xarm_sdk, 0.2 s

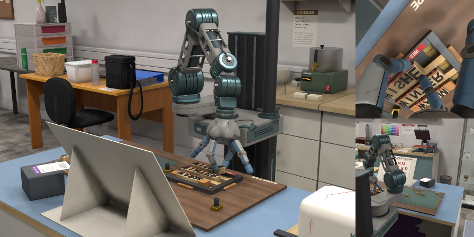R 404 271 55, 13 0 -99, 99 0 13, 29, tips 0 -23 158, 116 0 145, 0 25 157, -119 0 143. Base. Camera 1594 1189 585, -71 -66 -24, -68 73 -1
arm.set_servo_cartesian([403.6, 271.3, 54.7, 172.5, -0.2, 90.0])
arm.set_gripper_position(152)
arm.move_thumb(0.0, -22.7, 157.6)
arm.move_index(116.1, 0.0, 144.8)
arm.move_middle(0.0, 25.0, 157.5)
arm.move_ring(-119.0, 0.0, 142.7)
base.move(0.0, 0.0, 0.0)

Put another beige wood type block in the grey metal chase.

arm.set_servo_cartesian([403.2, 270.0, 52.6, 174.6, -0.3, 90.0])
arm.set_gripper_position(73)
arm.move_thumb(0.0, -20.1, 156.7)
arm.move_index(116.5, 0.0, 144.3)
arm.move_middle(0.0, 20.9, 156.5)
arm.move_ring(-119.5, 0.0, 142.7)
